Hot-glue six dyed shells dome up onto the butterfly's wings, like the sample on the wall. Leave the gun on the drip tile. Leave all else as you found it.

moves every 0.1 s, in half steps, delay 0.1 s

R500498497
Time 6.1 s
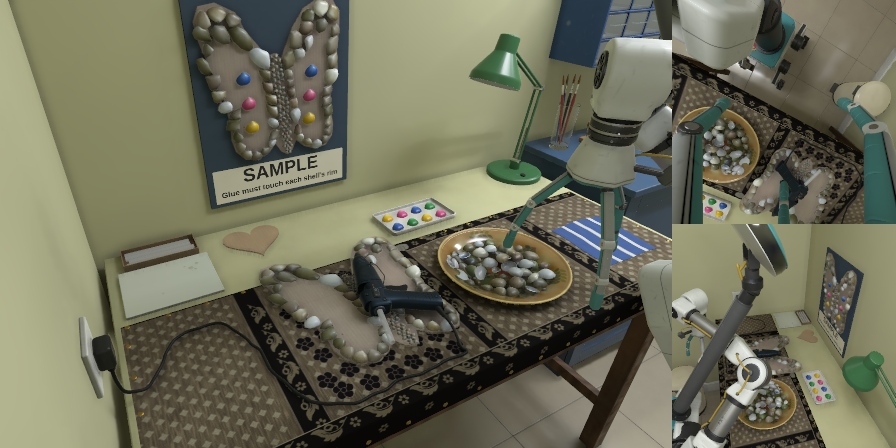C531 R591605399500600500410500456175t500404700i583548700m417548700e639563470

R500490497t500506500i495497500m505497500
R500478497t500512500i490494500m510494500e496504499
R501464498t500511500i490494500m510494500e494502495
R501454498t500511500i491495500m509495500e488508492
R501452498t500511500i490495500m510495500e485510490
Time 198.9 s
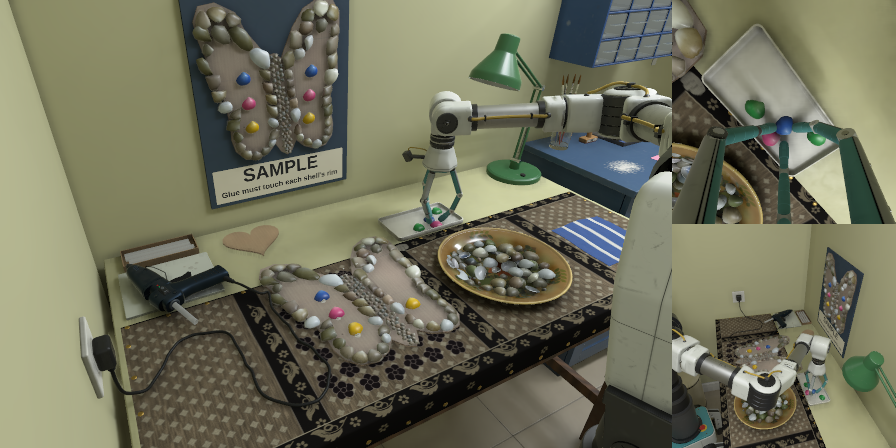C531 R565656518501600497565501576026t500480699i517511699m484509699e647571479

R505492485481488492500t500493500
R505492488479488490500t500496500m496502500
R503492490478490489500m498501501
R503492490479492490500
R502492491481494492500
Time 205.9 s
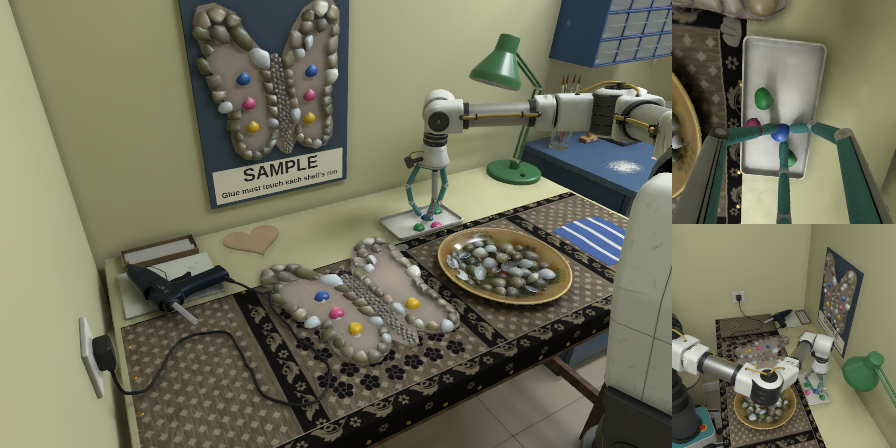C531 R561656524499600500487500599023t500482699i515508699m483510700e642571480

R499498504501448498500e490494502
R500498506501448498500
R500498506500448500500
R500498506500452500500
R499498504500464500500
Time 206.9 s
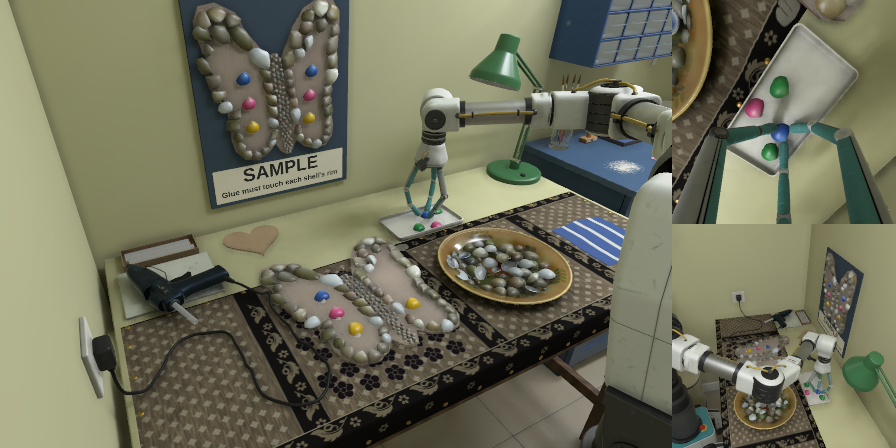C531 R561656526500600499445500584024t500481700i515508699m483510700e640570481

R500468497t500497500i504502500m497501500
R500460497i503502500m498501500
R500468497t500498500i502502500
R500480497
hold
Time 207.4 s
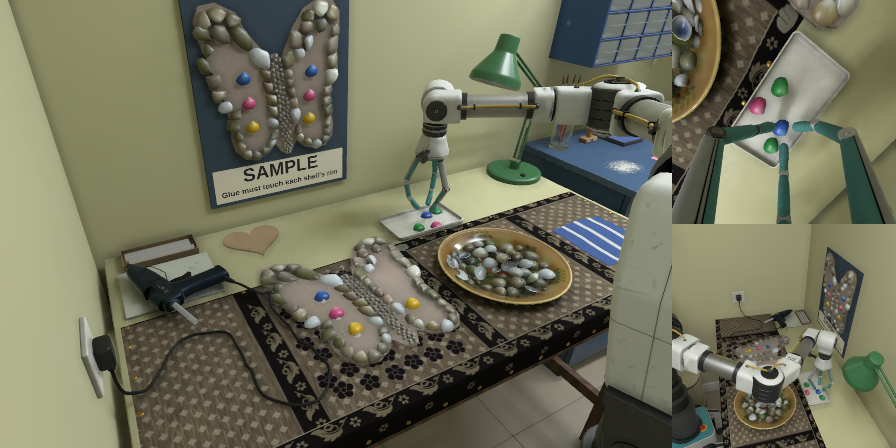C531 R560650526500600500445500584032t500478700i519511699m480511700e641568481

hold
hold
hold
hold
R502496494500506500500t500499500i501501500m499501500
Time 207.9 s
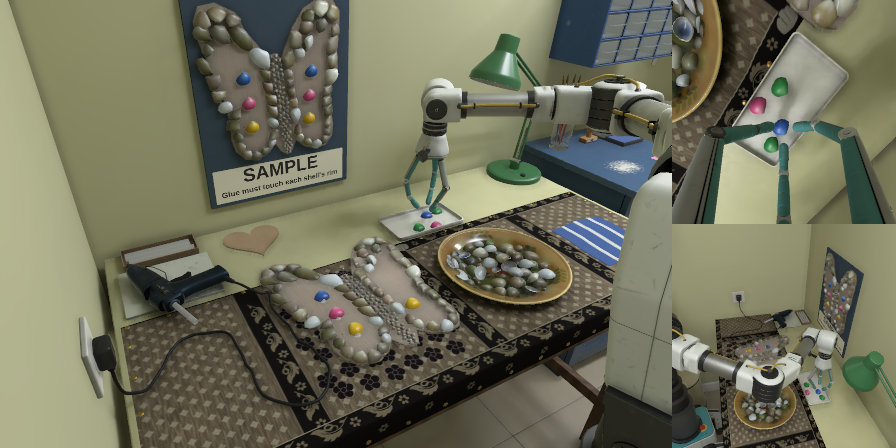C531 R560650526500600500445500584032t500477700i519511699m480511700e641568481

R502496491500514500500
R503496487500524500500i501500500
R506496484500532500500
R507496482500540500500
R508496481500544500500
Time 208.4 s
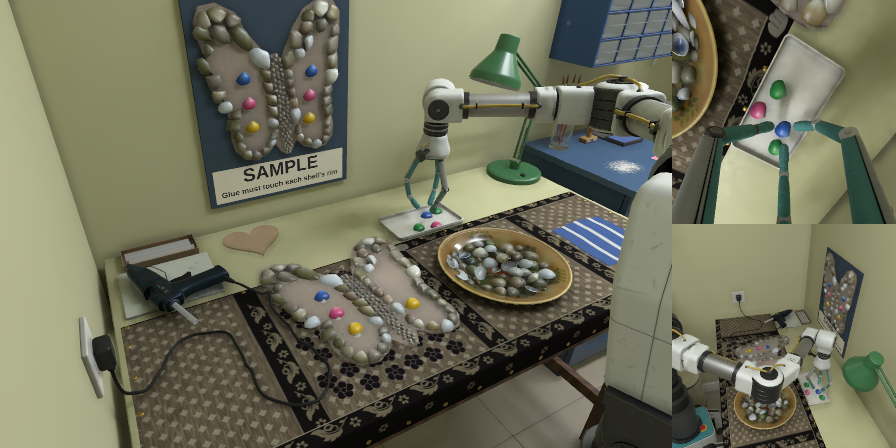C531 R561650524500600499457500590034t500477700i520512699m479512700e642568481

R507496480500548500500e513496498
R508496478500548500500
R508494478500550500500
R508496478501550498500
R507496480501548498500
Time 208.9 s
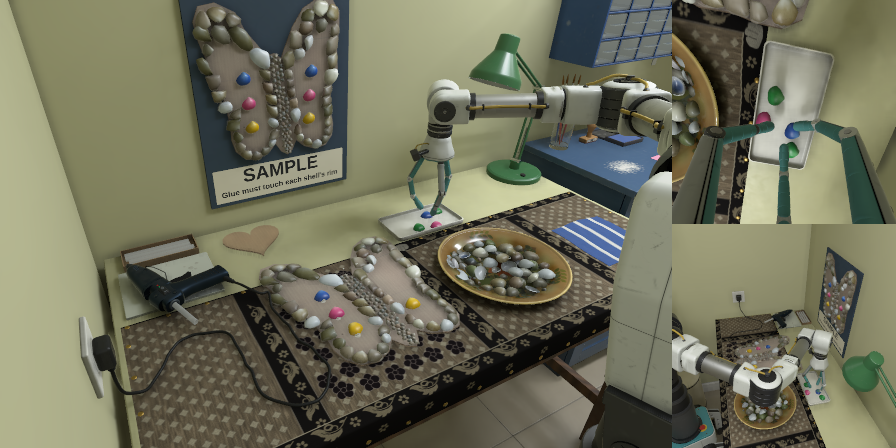C531 R563649520500600500489500599034t500477700i520511699m479512700e645568480

R507496480500548500500
R507494480500548500500
R508496478500548500500
R508496478500548500500
R507496480500548500500
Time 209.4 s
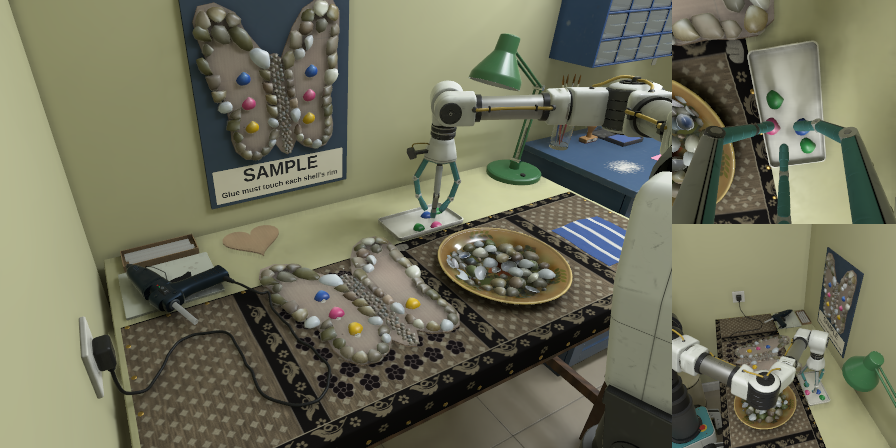C531 R564649517500600500523500597034t500477700i520511699m479512700e648568479

R506496481500544500500
R504496483500538500500
R505496485500530500500
R503496487500522500500e506494500
R502496491500514500500
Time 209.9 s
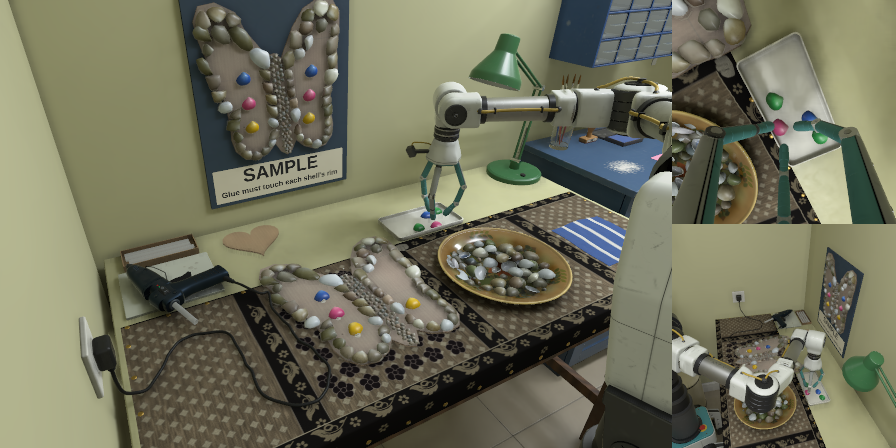C531 R565649514500600500548500588034t500477700i520511699m479512700e650569479

hold
hold
hold
hold
R500512500
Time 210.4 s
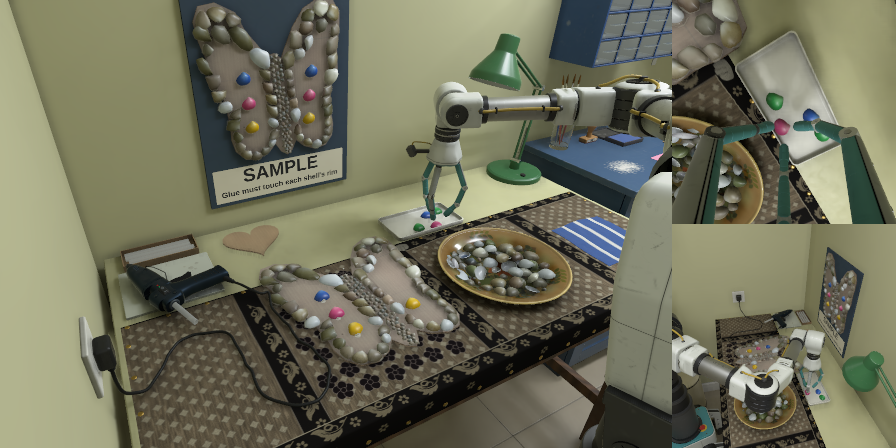C531 R566649513500600500552500585034t500477700i520511699m479512700e651568479

R499526502501498498500
R499532502
R498530499
R498522499
R498514496
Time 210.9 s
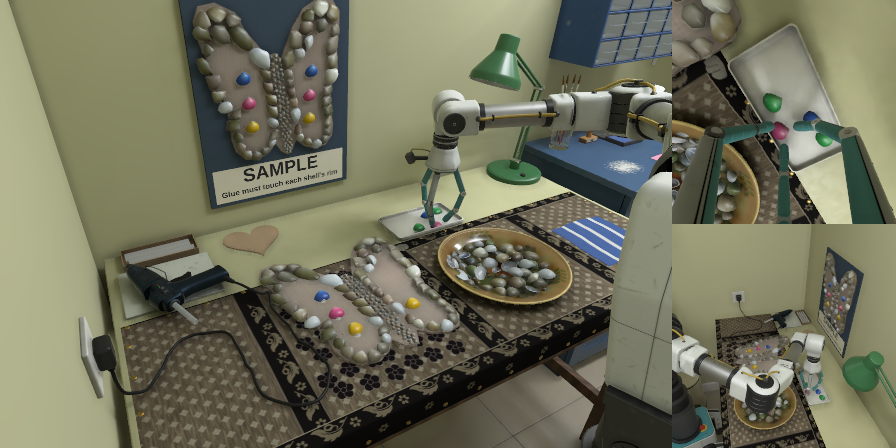C531 R565654514501600500552500586034t500477700i520511699m479512700e650570479

R500508497
hold
hold
Rt500503500i498499500m503498500
Rt500505500i496498500m505497500
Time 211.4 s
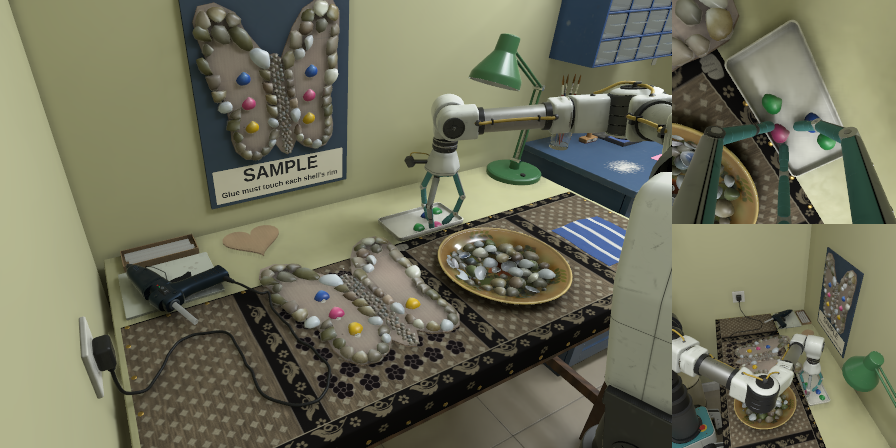C531 R565656514501600500551500586034t500477700i520511699m479512700e650571479

Rt500501500i499500500m502499500
Rt500501499i499499500m502499499
Rt500502499i499499500m502498499
hold
R500498497500502500500m502499500
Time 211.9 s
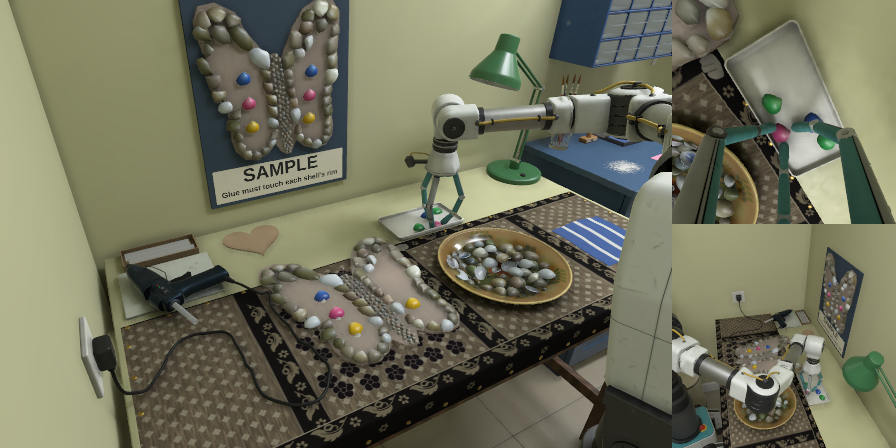C531 R565656514501600500551500586026t500480699i517510699m483510699e650571479

R499498502500512500500
R496498505500522500500
R498498506502534501500
R499498504502542501500
R503498503500548500500
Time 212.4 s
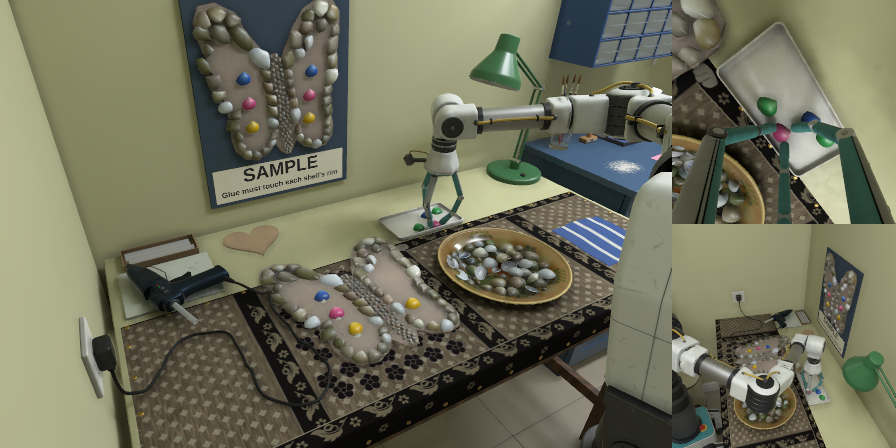C531 R565656515500600500562500579025t500480699i516509699m484510699e649571479

R504498501500550500500
R502498501500550500500
R500498503500550500500m500498500
R499498504500550500500e496498502
R498498506500550500500
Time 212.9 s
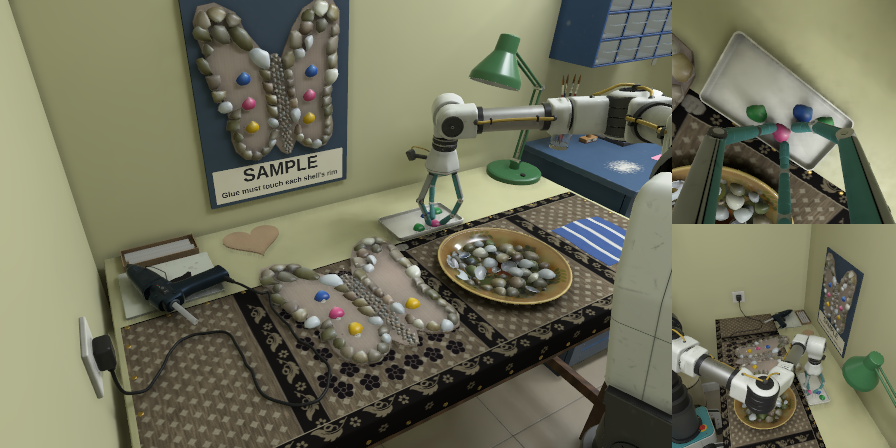C531 R565656516500600500585500553025t500480699i516509699m484510700e649572479

R498498506500550500500
R496498507500550500500
R498498506501550498500
R497498503501550498500
R502498491501540498500
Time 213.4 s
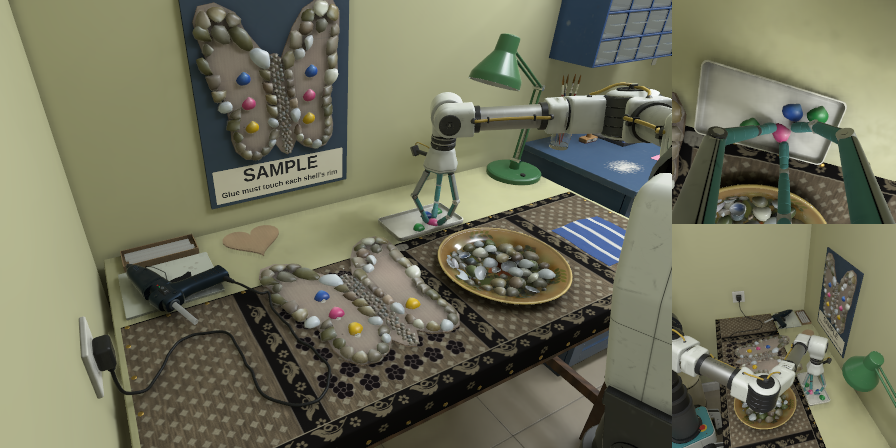C531 R565656517501600500599499517025t500480699i516509699m484510700e648572479

R507498482502530501500
R507498482
hold
R501496493m499500500
Rt500499500
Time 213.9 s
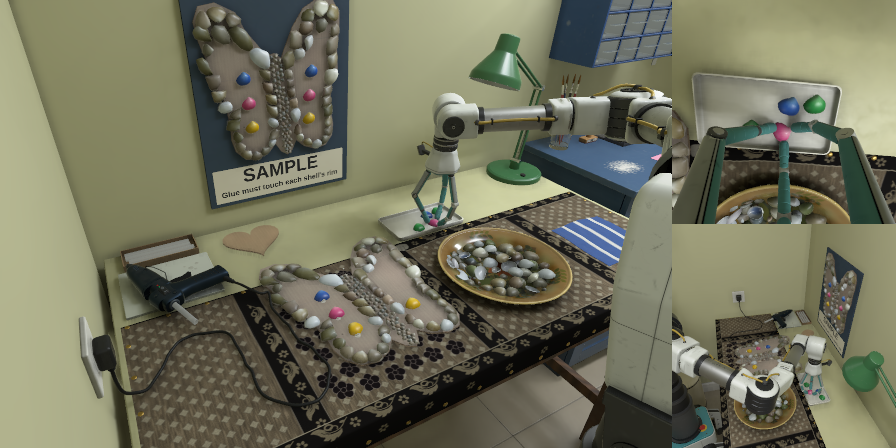C531 R566656516500600500600500504024t500480699i516509699m485509699e650572479

R501488496i501501500m497501500
R501480496t500498500i502501500m496502501
R500468497m496502501
R500462497m497502500
R498468499i501501500
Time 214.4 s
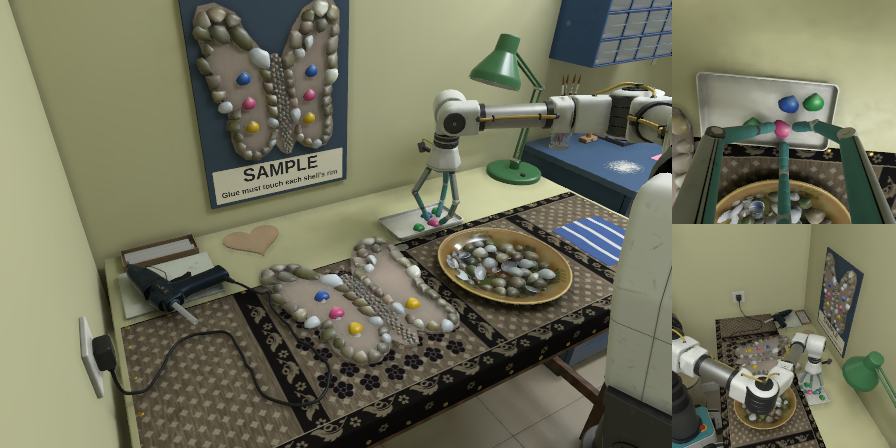C531 R566653515500600500600500504029t500478699i518510699m482510700e650571479

R500478497
hold
hold
hold
R498498499500494500500t500498500i501501500
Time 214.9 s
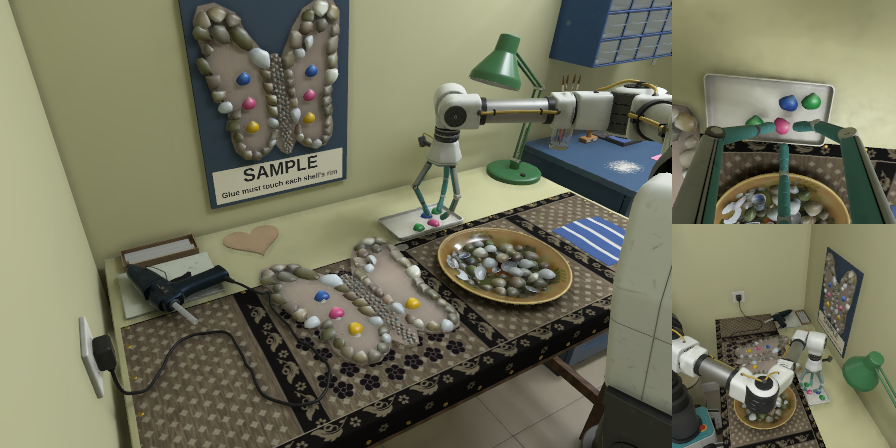C531 R566650515500600500600500504031t500478699i519511699m480511699e650570479

R499498502500486500500
R497496503500476500500
R496496505500468500500e493494502
R496496505500460500500
R495496506500456500500
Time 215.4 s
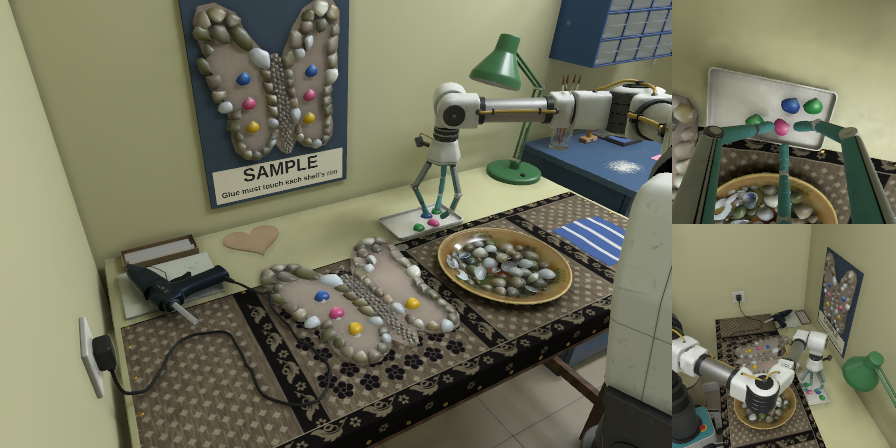C531 R565650516500600500598500520034t500476699i520512699m480511699e649570479

R495496506500452500500
R495496506500450500500
R496496507501450498500
R495496509501450498500
R495496509500452500500
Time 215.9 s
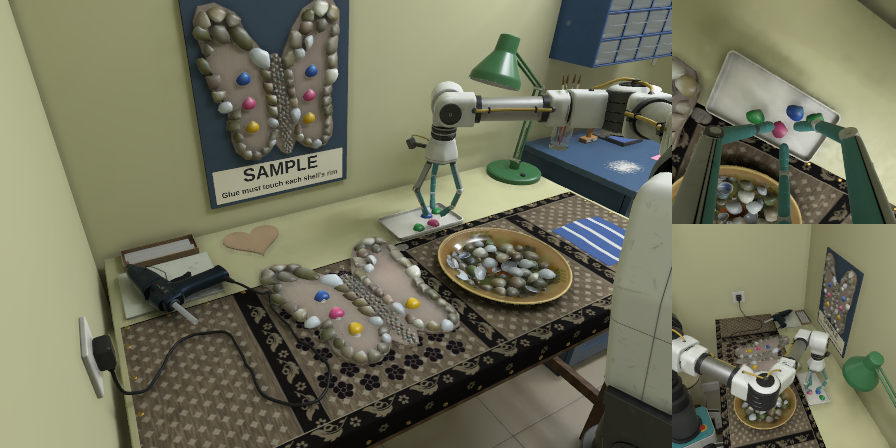C531 R564650518500600500587500549034t500476699i520512699m480511699e648569479

R493496508500452500500
R495496506500452500500
R495496506500450500500e490494502
R495496506500450500500
R495496506502450501500
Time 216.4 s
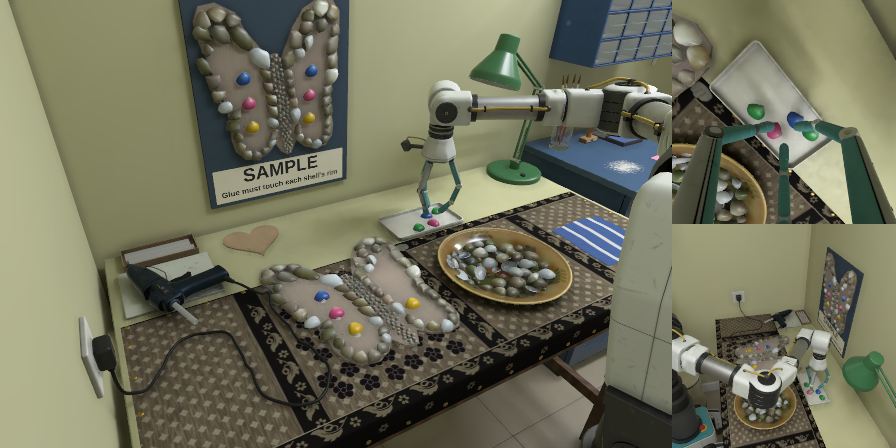C531 R563649520501600500566500575034t500476699i520512699m480511699e646569480

R495496506502452501500
R495496509500452500500
R495496509500450500500
R495496509500450500500
R495496506500450500500
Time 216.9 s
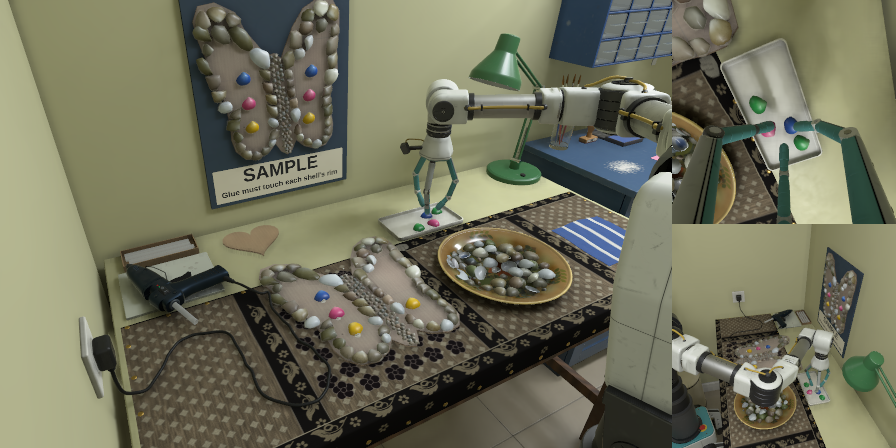C531 R562649522500600500536500593034t500476699i520512699m480511699e644569480

R495494506500452500500
R495494506500452500500
R493496508500450500500
R493496508500450500500e487494502
R496496507500452500500
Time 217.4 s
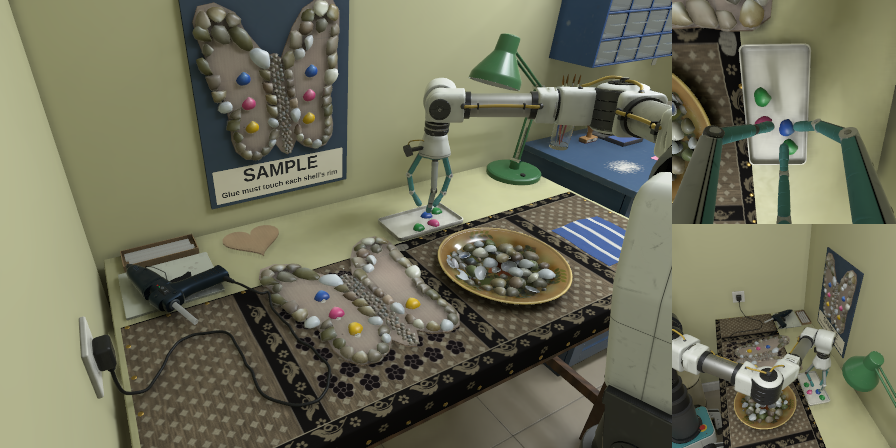C531 R561649524500600500502500600034t500476699i520512699m480511699e643569480

R496496507502456501500
R496496505500460500500
R497496503500468500500
R499496502501478498500
hold
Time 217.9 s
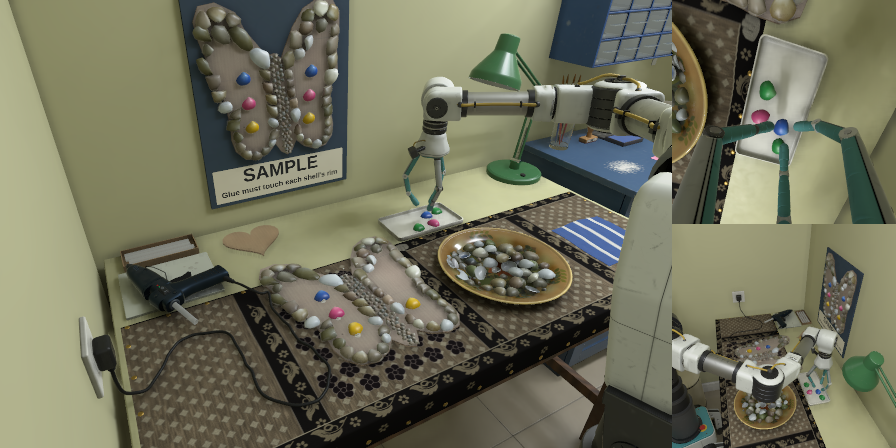C531 R560649526500600500474500597034t500476699i520512699m480511699e641568481

R498496499502494501500
hold
R500498497
R500498497500500500500
hold
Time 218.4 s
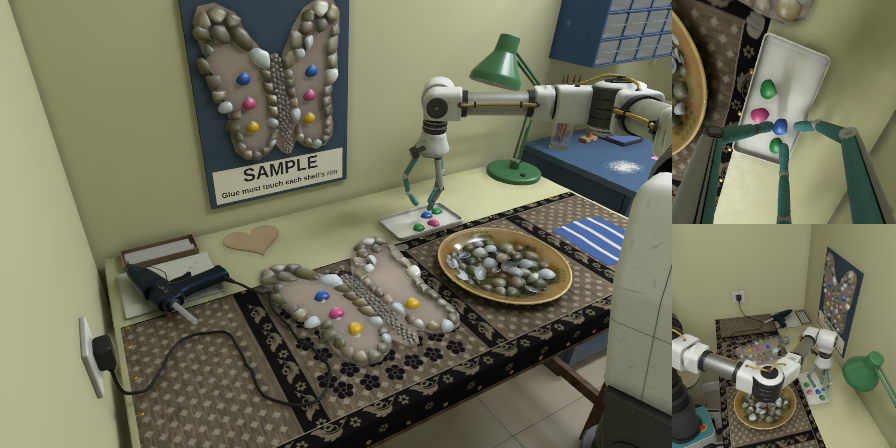C531 R560649526500600500471500596034t500476699i520512699m480511699e641568481

R500504497
R501518496500502497500
R504530495
R501532496
R501526496
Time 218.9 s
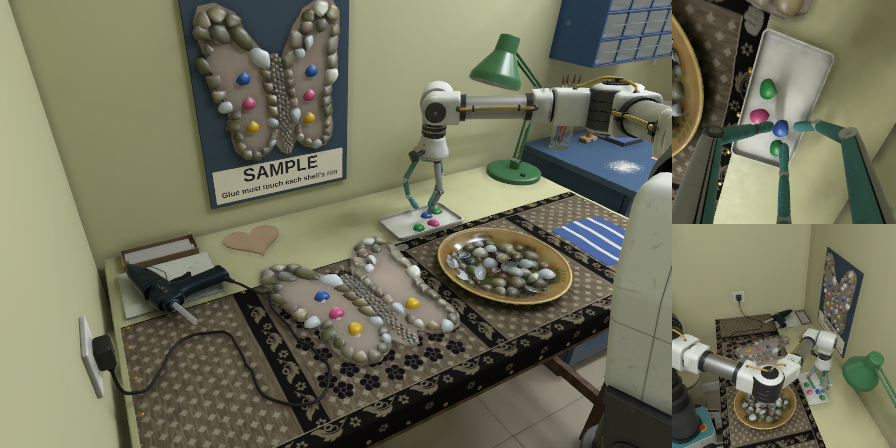C531 R561652526501600500471500596034t500476699i520512699m480511699e640569481

R500518497
R500510497
hold
R500500497
Rt500501500i498498500m502499500
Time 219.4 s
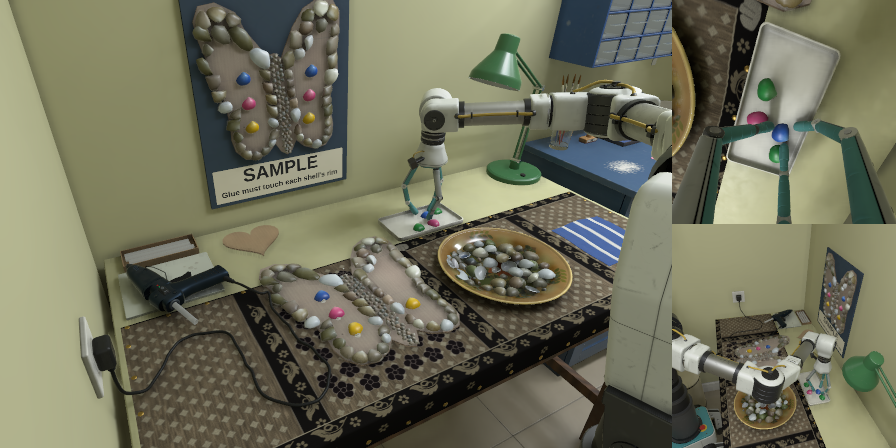C531 R561656526501600500471500596034t500476699i520512699m480511699e640571480

Rt500504500i496497500m504498500
R500498497
Rt500504500
Rt500500501i498499500m502499500
Rt500501500i500500501m500499500
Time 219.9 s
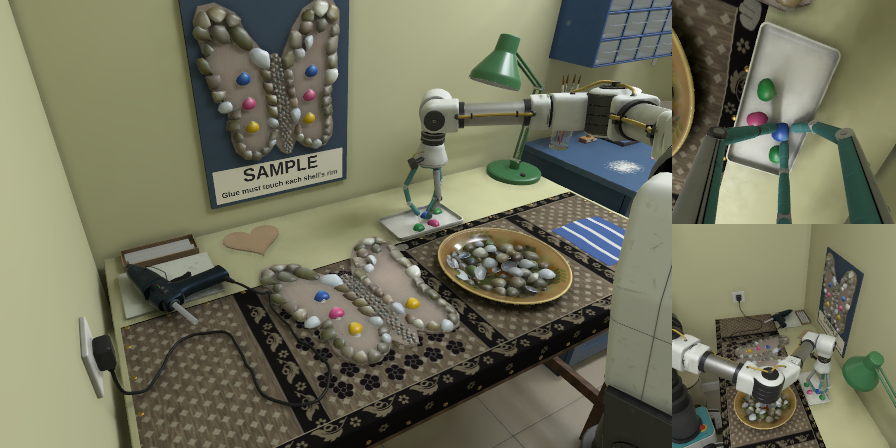C531 R561656526501600500471500596025t500481699i516509699m484510699e640571480

Ri499499500m501499500
hold
R501498498500502500500i498499499m502499499
R501498498500512500500
R501498496500524500500
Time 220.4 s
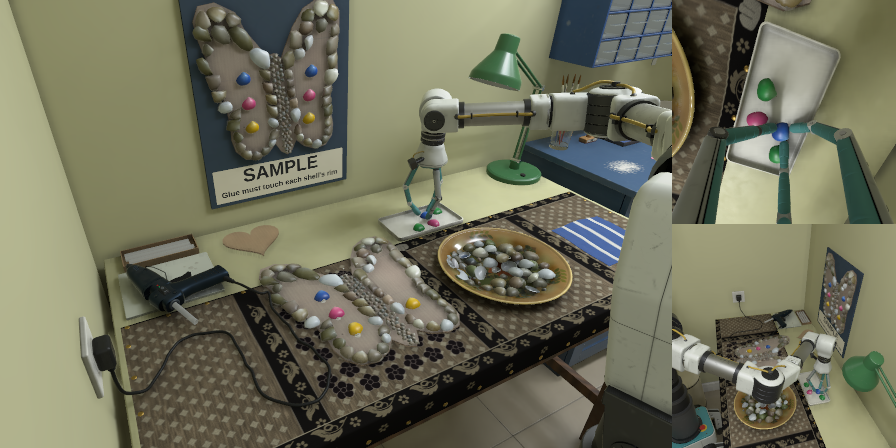C531 R561656526501600500472500596022t500481699i514508699m485509699e640571480

R501496496500534500500t500501500
R501496496502542501500m500498500
R501496496502546501500e503498500
R501498496500548500500
R502498494500548500500
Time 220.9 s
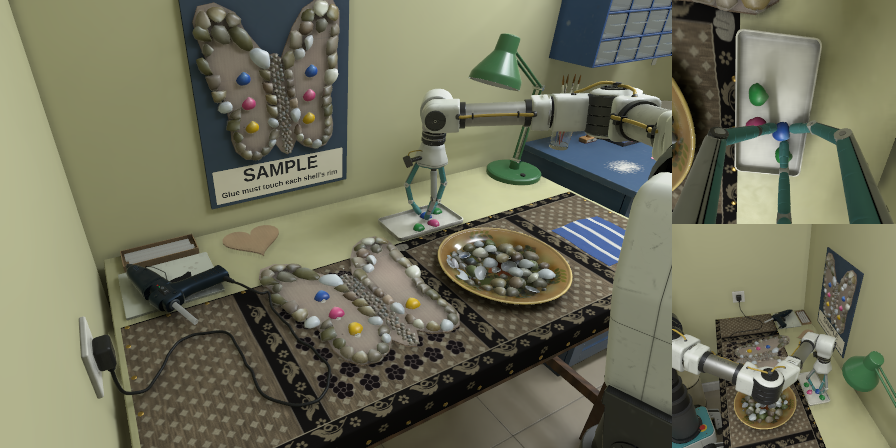C531 R561656526501600500497500600022t500481699i514508699m485509699e640571480

R501498496500548500500
R502498494500548500500
R503496497500548500500
R501496496500548500500
R503498497500548500500
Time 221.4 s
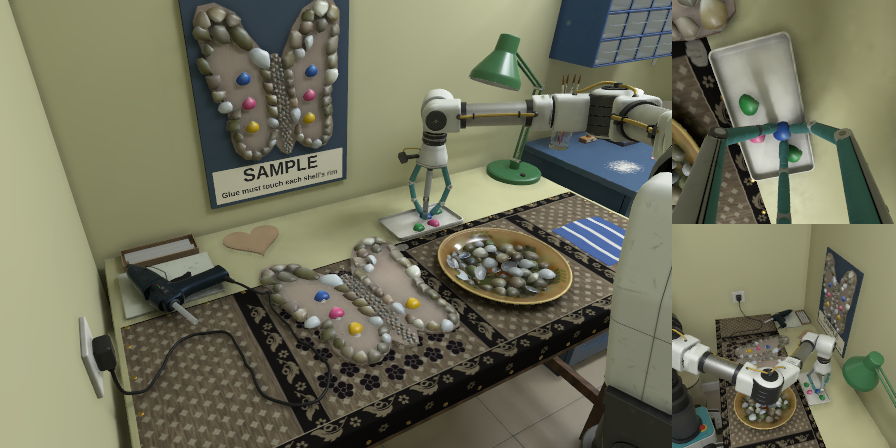C531 R561656525500600499530500595022t500481699i514508699m485508699e641571480

R504498495500548500500m501500500
R504498495500548500500
R501498496500548500500e500498500
R501498496500546500500
R501496496500546500500
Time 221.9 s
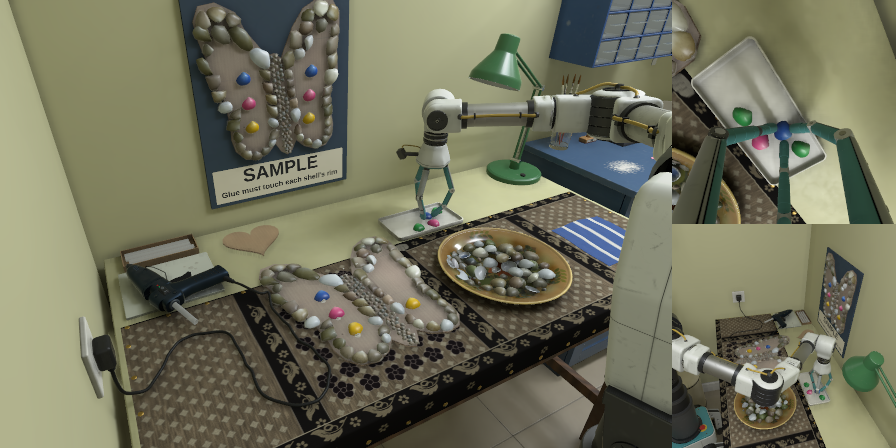C531 R562656525500600499560501580021t500481699i514508699m486509699e641572480

R503496497501544498500
R503496497501534498500
R502498494500516500500
R507498485500492500500
R514498475500474500500i501501500m499500500
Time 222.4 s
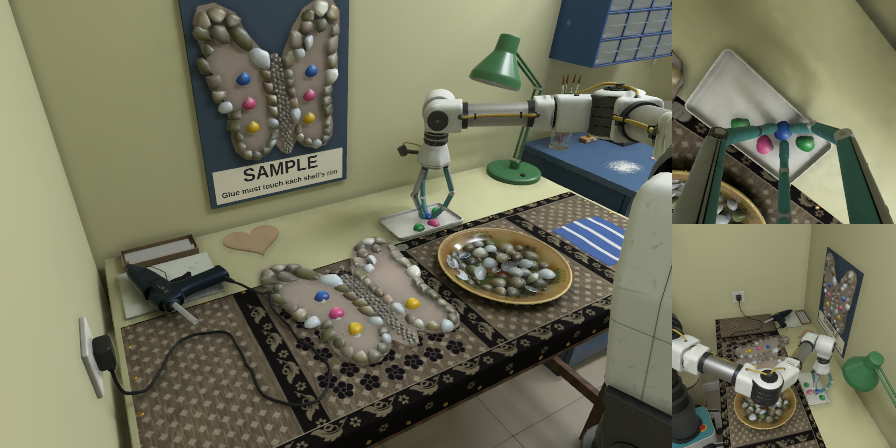C531 R562656524500600499577500564021t500481699i514508699m486509699e642572480

R515496468500472500500t500499500i502501500
R512496468500480500500t500498500i503502500m497501500
R508496472498488499500t500494500i506504500m494504500
R505496478496492499500t500497500i503502500m497502500
R507496480494490498500t500494500i506503500m494503500
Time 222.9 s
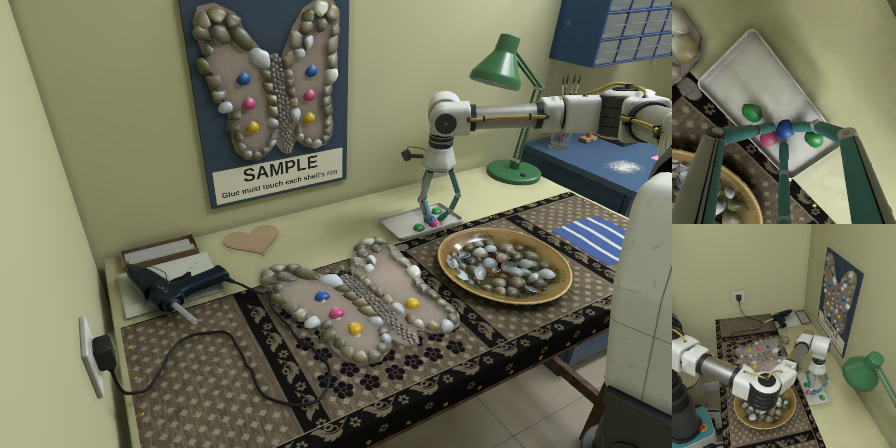C531 R564656519501600499567500574032t500477699i519511699m481511699e646572479

R507494482490490497500
R507494485487488494500
R506492487481488492500
R505492488479490490500
R503492490478492489500
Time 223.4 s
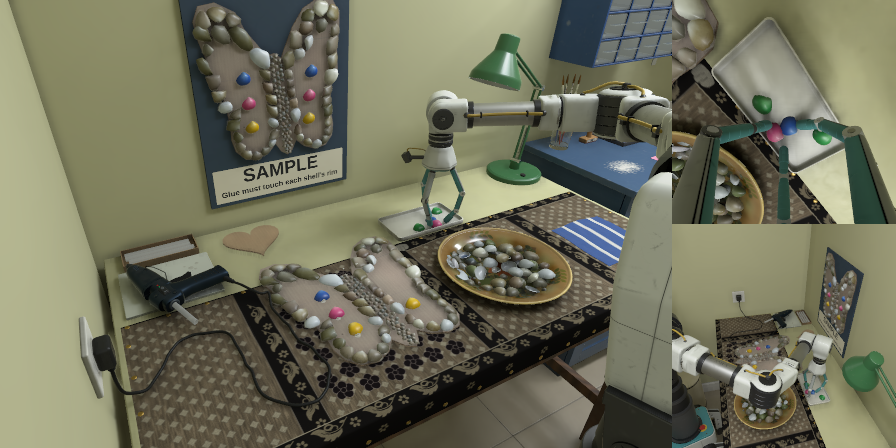C531 R566655516505599490561505579042t500472699i524514699m476513699e645571480

R503492490479492490500
R502494491481492492500
R502494491
R504496493494494498500
R504496493
